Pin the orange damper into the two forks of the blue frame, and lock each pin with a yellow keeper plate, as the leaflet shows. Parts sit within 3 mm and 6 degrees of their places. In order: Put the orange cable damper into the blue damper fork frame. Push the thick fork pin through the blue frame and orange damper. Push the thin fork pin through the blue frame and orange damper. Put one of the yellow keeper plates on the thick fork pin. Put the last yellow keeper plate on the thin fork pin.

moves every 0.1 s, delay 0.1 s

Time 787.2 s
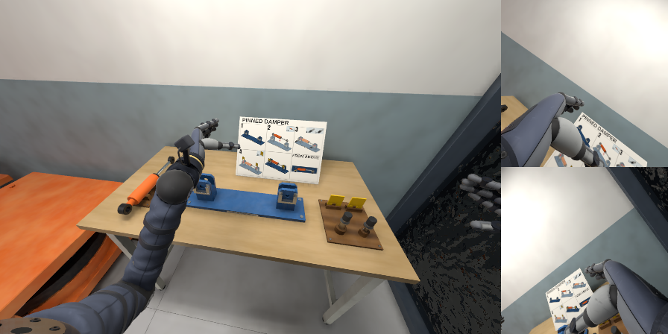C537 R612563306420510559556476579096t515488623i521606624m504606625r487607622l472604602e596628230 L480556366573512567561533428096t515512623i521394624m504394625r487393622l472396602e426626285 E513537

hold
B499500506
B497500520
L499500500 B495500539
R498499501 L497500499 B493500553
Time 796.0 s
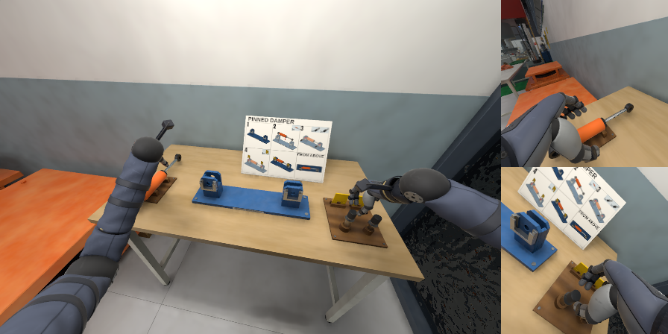C537 R587608340499600500508500600030t515524624i524569625m507569625r490540566l478539560e635569252 L406594383496588548593522469066t515493624i521413626m504412625r488412622l473412610e409604292 E501537

L477520515486491506500
L477520516486491506500
L476521516486491505500
L477523515487491505500
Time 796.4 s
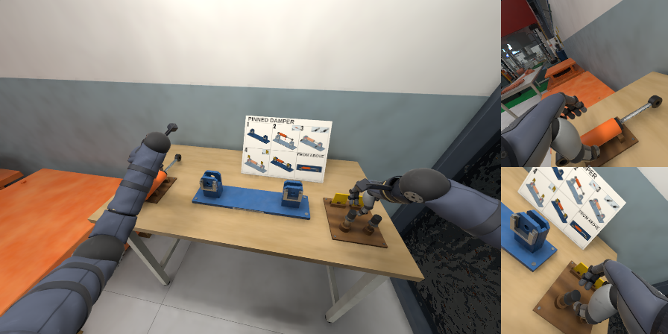C537 R587608340500600500508500600030t515524624i524569625m507569625r490540566l478539560e635569252 L396603389483595527595524477066t515493624i521413626m504412625r488412622l473412610e413596299 E501537

L481529512489492505500
L486534509492494504500
L492531505496497502500
L497523502499499501500
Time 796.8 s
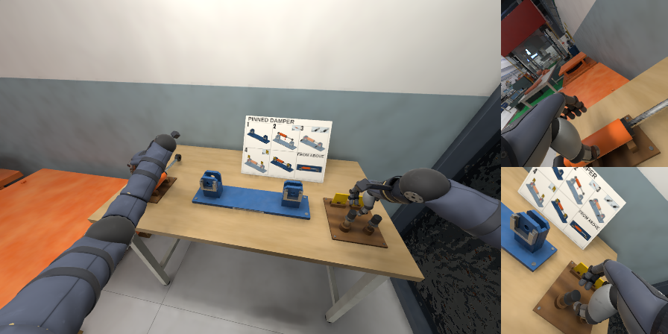C537 R587608340499600500508500600030t515524624i524569625m507569625r490540566l478539560e635569252 L388616393475596510595526484066t515493624i521413626m504412625r488412622l473412610e419591304 E501537

L500513500
hold
hold
hold
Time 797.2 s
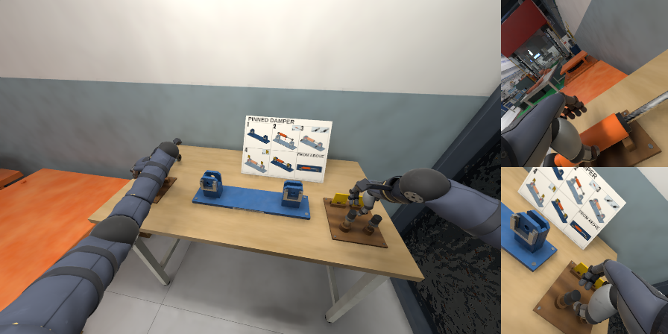C537 R587608340499600500508500600030t515524624i524569625m507569625r490540566l478539560e635569252 L387620393475596509595527484066t515493624i521413626m504412625r488412622l473412610e419592304 E501537

L500508500
L501516501500501499500
L501522502
L501523502500500499500
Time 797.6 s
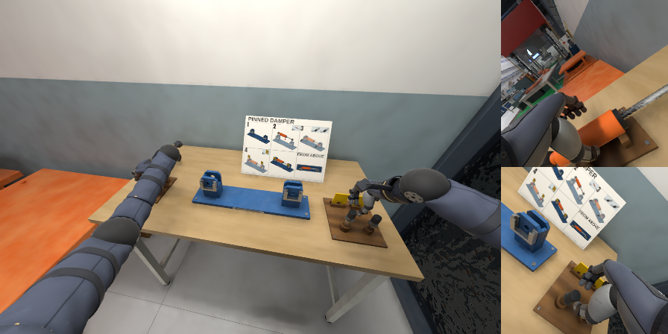C537 R587608340499600500508500600030t515524624i524569625m507569625r490540566l478539560e635569252 L388626394476596510595526483066t515493624i521413626m504412625r488412622l473412610e420594304 E501537

L501521501
L501516501500500499500
L500509501
L500503500
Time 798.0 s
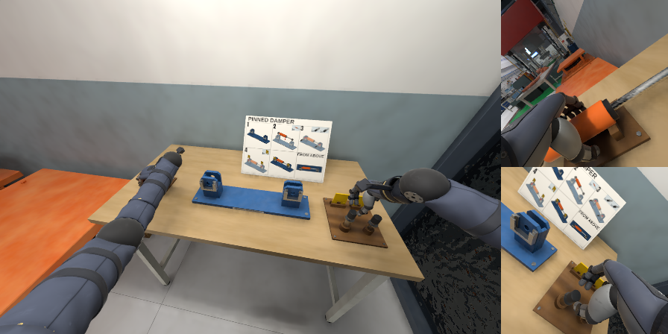C537 R587608340499600500508500600030t515524624i524569625m507569625r490540566l478539560e635569252 L388633394477597509595525483066t515493624i521413626m504412625r488412622l473412610e422594304 E501537

hold
Lt500496500i500504500m500504500r500504500l499501500
Lt500488500i500512500m500512500r500512500l499509500
Lm500512500r500512500
Lt500489500i500512500m500512500r500512500
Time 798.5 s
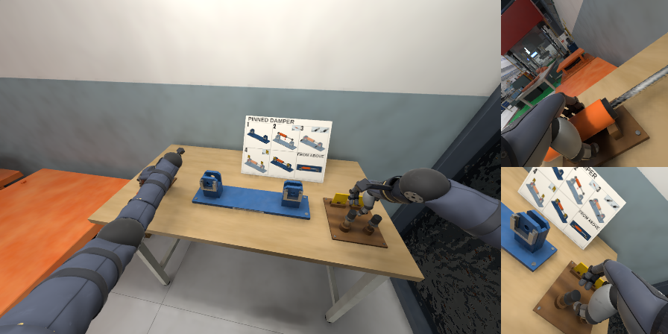C537 R587608340499600500508500600030t515524624i524569625m507569625r490540566l478539560e635569252 L388633394477597509595525483047t515484625i521422626m504422626r488422622l472421610e422594304 E501537

Lt500490500i500512500m500512500r500512500l500506499
Lt500490500i500513500m500512500r500512500l500509499
Lt500497500i500502500m500501500r500501500l500510500
Lt501488497i500505498m500501498r500503499l501500500
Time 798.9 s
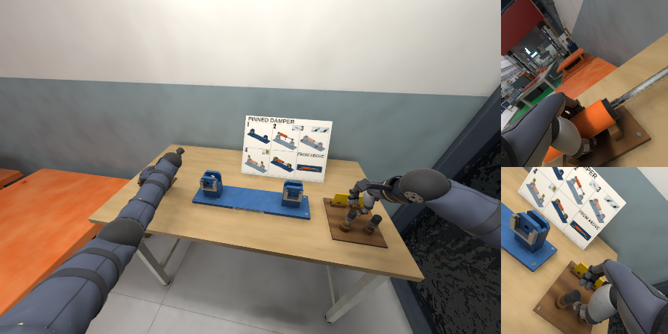C537 R587608340500600500508500600030t515524624i524569625m507569625r490540566l478539560e636569252 L388633394477597509595525483033t515480625i521431626m504432626r487430623l472427609e422594304 E501537

Lt502475492i499510496m500502497r500505498l501501500
Lt503466488i499516495m500507497
Lt503470489i499517495m500508497l500501500
Lt503470490i500519495m500510498l500502500
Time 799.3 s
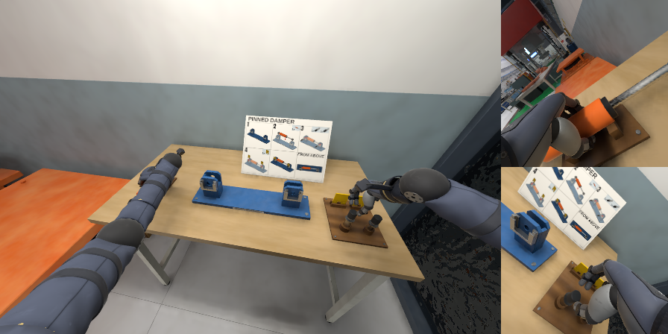C537 R587608340500600500508500600030t515524624i524569625m507569625r490540566l478539560e636569252 L388634394477597509595524483027t515474623i521431625m504431625r487430622l473424609e422595303 E501537

Lr501506498
Ll499503500
hold
L501493500
L502483500e494494501
L502470498501500500500i499516495m501506497r501504499l500504500e490495500
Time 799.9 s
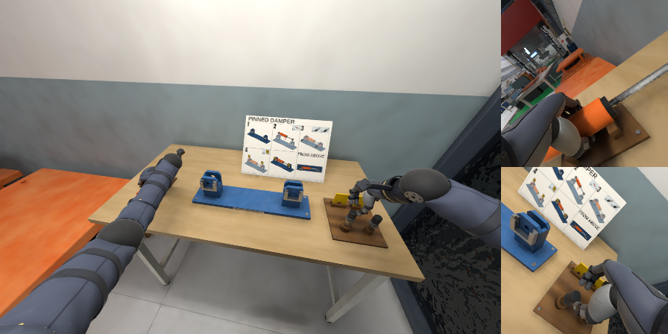C537 R587608340500600500508500600030t515524624i524569625m507569625r490540566l478539560e636569251 L388634393477597509595524483026t515474623i522433625m504434625r487431621l472425609e421594303 E501537

L502456493501504501500t503470489i499517495m501507497l501502500
L503447484500509500500
L504449475500514500500t501470489r500503499l500502500
R500499497 L505456470501517500500
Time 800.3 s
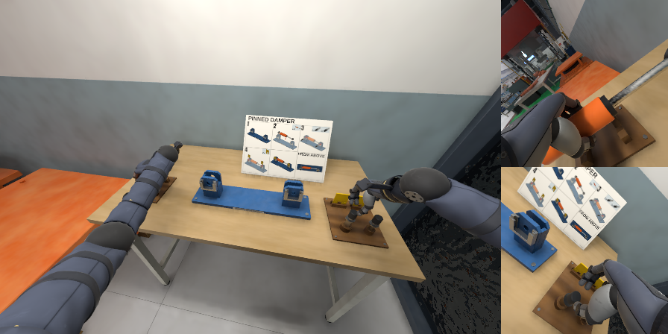C537 R587608339500600500508500600030t515524624i524569625m507569625r490540566l478539560e636569251 L389618390478597511593525474026t517474624i521432625m504434625r488432621l473426609e412597297 E501537

L507464468500519500500
L510465471500520500500
L517468475500519500500
R503500498 L525472479500519500500e484502484
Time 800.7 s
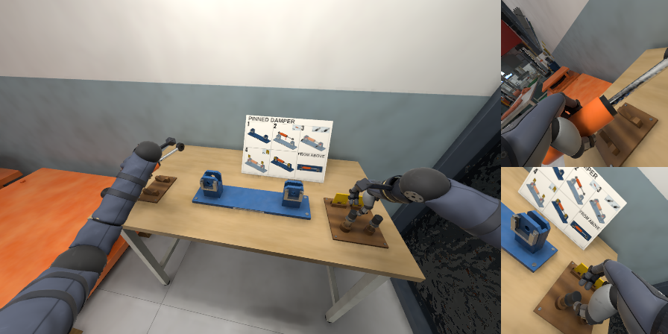C537 R587608339500600500508500600030t515524624i524569625m507569625r490540566l478539560e636569251 L393606378481597518583525450026t517474624i521432625m504434625r488432621l472427609e401602286 E501537

L534478484500520500500e490502489
L541483489500520499500e497503495
L548488495500519499500e505504501
L553491499500518500500e511504506
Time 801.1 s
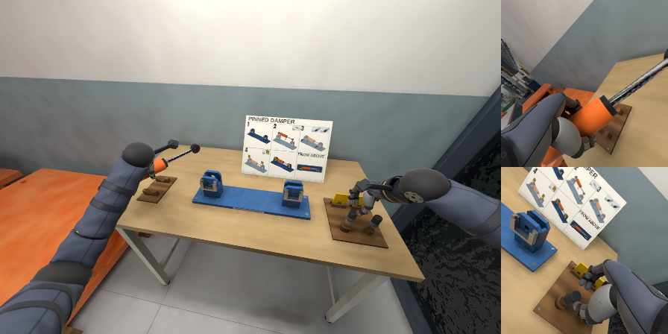C537 R587608340500600500508500600030t515524624i524569625m507569625r490540566l478539560e636569251 L407600373487597522565525428026t517474624i521432625m504434625r488432621l472427609e399604284 E501537

L556494500500517500500e515504509
L557495500500517500500t500470489l501502500e516504509
L556494501500517500500e517503510
L555494501500517500500e518502511
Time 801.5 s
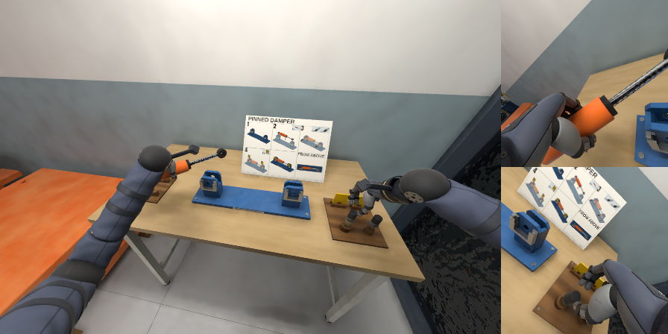C537 R587608339500600500508500600030t515524624i524569625m507569625r490540566l478539560e636569251 L431601374493597525544525414026t517474624i521432625m504434625r488432621l472427610e406606287 E501537

L556495501500518500500e518502511
R500499498 L556495500500518500500e519501511
L556495501500517499500e520500511
L555494501501517499500t500470489l500501500e521499511
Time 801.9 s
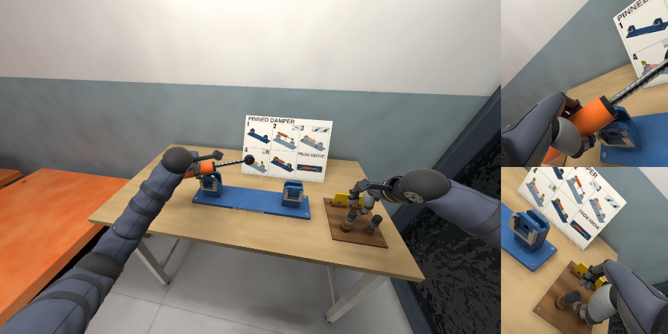C537 R587608339500600500508500600030t515524624i524569625m507569625r490540566l478539560e636569251 L455601375499597526520525405026t517474624i521432625m504434625r488432621l473427610e415606292 E501537

L555495501500517500500e522498512
L554495500500517500500e523497512
L552495500500516500500e522496511
L547496500501515500500e520496509
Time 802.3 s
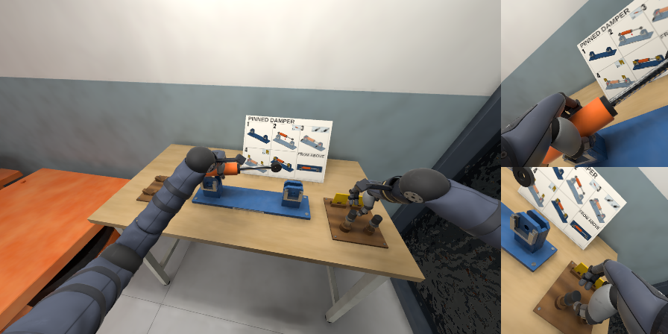C537 R587608339500600500508500600030t515524624i524569625m507569625r490540566l478539560e635569251 L478602377506597525496525403026t517474624i521432625m504434625r488432621l472426610e425606296 E501537

L533500500501511500500t502470489e513499504
L517505499500506500500e506503500
L505503498e501503498
Le499501499
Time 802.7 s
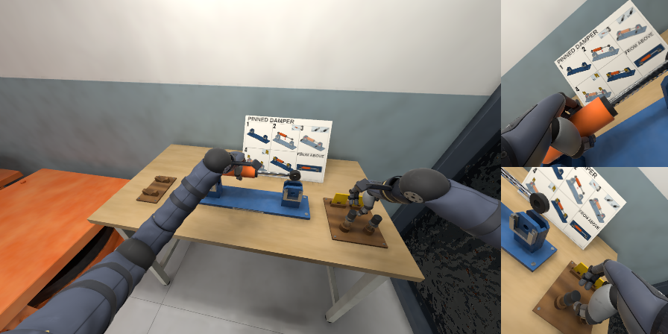C537 R587608339499600500508500600030t515524624i524569625m507569625r490540566l478539560e635569251 L491605378509597524482526405026t517474624i521432625m504434625r488432621l472426610e429606297 E501537

hold
L500493497
L500494497
L500497498500502501500
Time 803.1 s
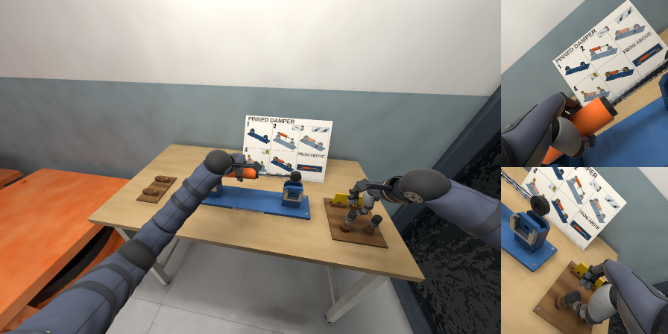C537 R587608339499600500508500600030t515524624i524569625m507569625r490540566l478539560e635569251 L491606378509597524483526405026t517474624i521432625m504434625r488432621l472426610e429606297 E501537

L499499498501503501500
L499502498501502501500
L499503497
L500504497
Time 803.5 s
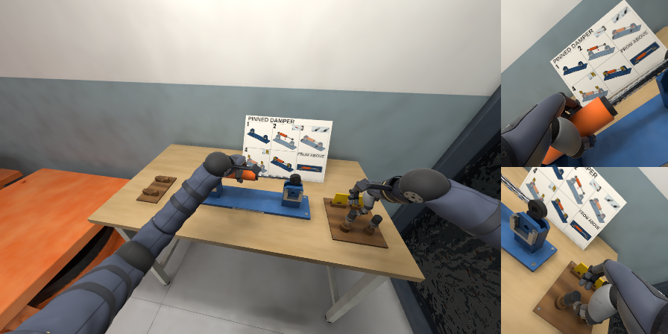C537 R587608339499600500508500600030t515524624i524569625m507569625r490540566l478539560e635569251 L491609378509596525480526406026t517474624i521432625m504434625r488432621l472426610e428608296 E501537

L500505498
L500507498
L500508497500500500500
L500508497
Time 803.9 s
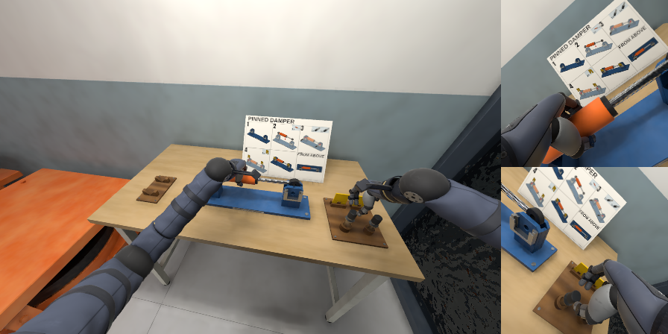C537 R587608339499600500508500600030t515524624i524569625m507569625r490540566l478539560e635569251 L490614378509597525480526406026t517474624i521432625m504434625r488432621l472426610e427610294 E501537

L500508497
L500508498
L500506497
L500501497
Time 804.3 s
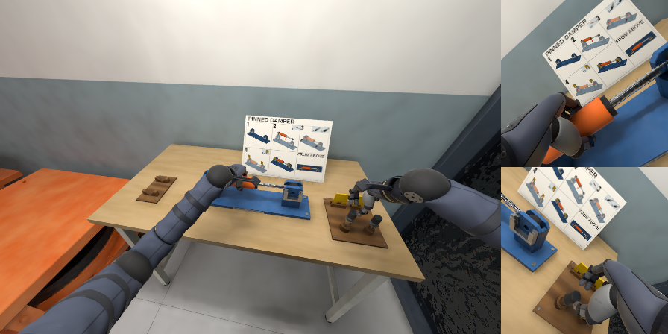C537 R587608339499600500508500600030t515524624i524569625m507569625r490540566l478539560e635569251 L491620378509597524479526406026t517474623i521432625m504434625r488432621l472426610e427612291 E501537

hold
hold
R501509500 Lt501473490i499516495
R501518501500500499500 Lt501475492i499515496m500506498
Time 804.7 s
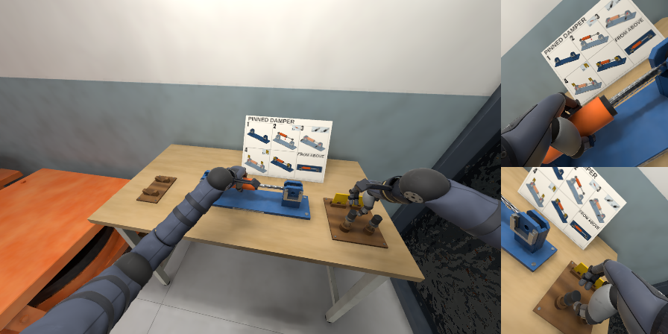C537 R587609340499600500508500600030t515524624i524569625m507569625r490540566l478539560e635569251 L491621378509596525479526406025t517473623i521432625m504434625r488432621l472426610e427612291 E501537

R501521500 Lt501477493i499514496m500505498
R501518499t500505500i500497500m500496500 L500501498t500483495i500510497m500504498r500502500l500501500
R500510498i500496500m500495500 Lt500494498i500504499m500501499r500501500
Rt500505500 Lt500501500i500499500m500499500r500499500l500499500
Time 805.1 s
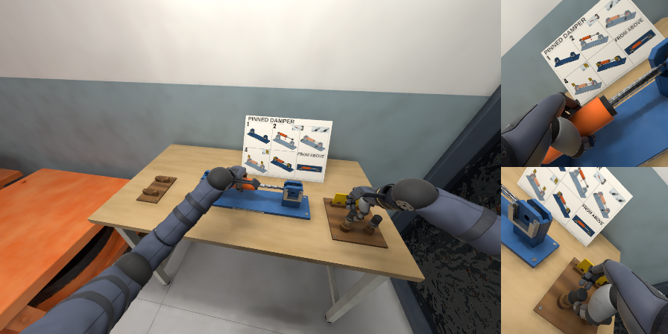C537 R587617340500600500508500600026t515526624i524568625m507567625r490540566l478539560e635571251 L491621378509596525479526406024t517473623i521433625m504435625r488432621l472426610e427613291 E501537

Rt500505500i500496500m500495500 Lt500503500i500498500m500497500r500497500l500498500
R500499499t500499500i500496500m500495500 Lt500504500i500497500m500496500r500496500l500496500
Rt500499500i500496500m499500500 Lt500504500i500496500m500495500r500495500l500495500
Rt500507498i500499500m500498499r500500499 Lt500512501i500488500m500485500r500488500l500488500
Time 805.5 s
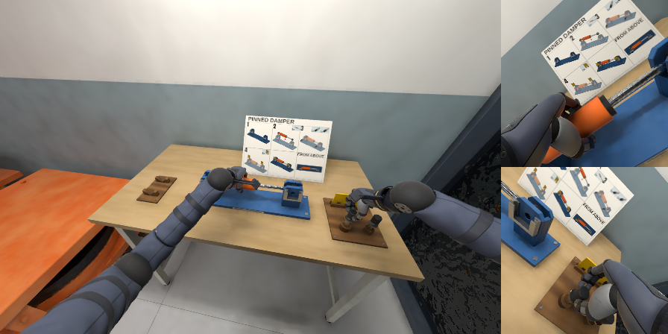C537 R587617340500600500508500600020t515528625i524563625m507563626r490540566l478539560e635571252 L491621378509596525479526406032t516477623i521428625m504431625r488429621l472423610e427613292 E501537

Rt501518495i499497499m500496498r500500497l501500498 Lt499514501i500483500m500484500r500487500
Rt502523493i499494498m500491497 Li500488500m500488500r500489500l501495500
Rt502516496m499492497r500500497l501501497 Li500496500l500499499
Ri499492497m499491496r500500497 Ll500498499
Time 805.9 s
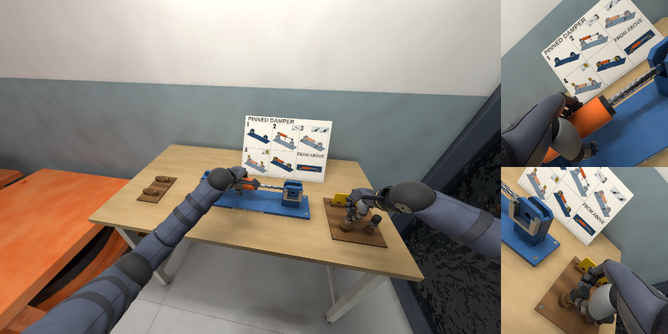C537 R587617340500600500508500600017t515532624i524564626m506564625r490540564l479539558e635571252 L491621378509596525479526406061t516490624i521413625m504415625r487415622l473412610e427613292 E501537

Rt501515495i498491497r500500497l501500497 Ll500499499
R500498500r500500497l500500498 L500498500
R500490500 L500490500
R500481500r500500497l500500498 L500478500e498490509
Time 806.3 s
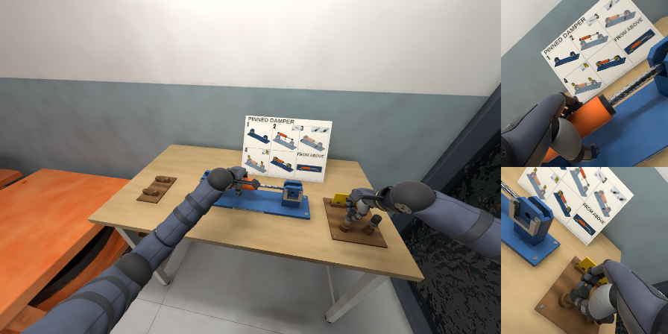C537 R587617340500600500508500600017t515531624i524564625m505562625r490540560l479540555e635571252 L491621378509597525480526406062t515491624i521414625m504415625r487414621l473412609e427612292 E501537

R499474500 L499465500
R495470499500498499500t501517495r500501498l500501498 L497457499
R481472499501492494500t502519494i499490497m500491497l500501498 L488457498500501500500
R465478499501487488500t502521493i499489497m500490496r499501499 L475463496500502499500
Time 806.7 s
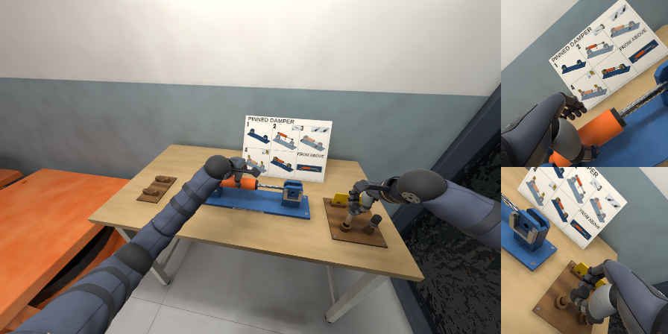C537 R586606340502600500506500600017t515531624i524564625m505562625r491540558l479540553e634570255 L490605378509596525479526406062t515491624i521414625m504415625r487414621l473412609e426605298 E501537

R453487499502483484500t502522492r499501499l500501499 L460476495500502499500
R447494499502480483500l500501499e478511544 L451488494501503499500
R446498498501480483500i497488496r500501499 L448496493500503498500
R448499497501480483500 L449497492500503498500
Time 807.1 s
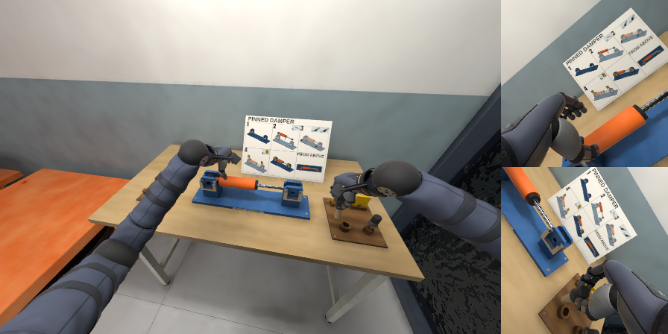C537 R567601340524597506480499598016t515532624i525564625m506562625r490541557l478541551e625575273 L473596375511596526476528407062t515491624i521414625m504415625r487414621l473412609e412604294 E501537

R449500497502480483500 L449497492501503498500
R449501498502480483500t502521493i498488496r500502499 L449497493
R450502498502480482500 L448497493500502499500
R451503499502480482500 L448497493500503498500
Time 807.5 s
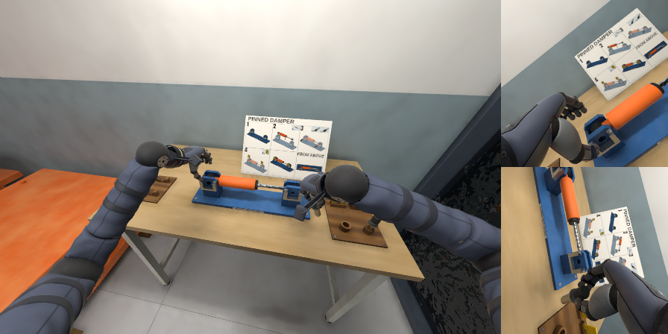C537 R546601339544588519452505588016t515532624i524564625m505562625r490543556l478542551e609578292 L451595372515595526474529408062t515491624i521414625m504415625r487414621l473412609e397603284 E501537

R452504500502480482500e458494533 L448497493500503498500
R453505500502480482500e456491530 L449497492501503499500
R454505501502481482500 L449497492501503499500
R454506501502481482500 L449497493500503498500
